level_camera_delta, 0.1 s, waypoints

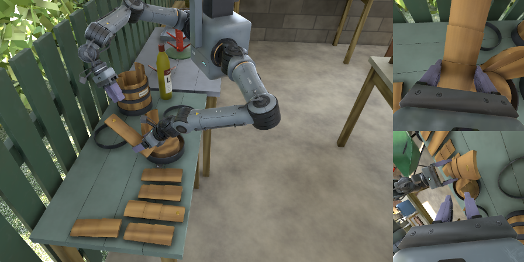R -335 654 956, 45 85 -28, -75 53 40, 30. L -246 819 852, -71 67 24, 37 6 93, 74. Base. Camera 970, 0 66 75, 100 1 0

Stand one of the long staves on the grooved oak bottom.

R492501489493496495500 L513496503501503510492
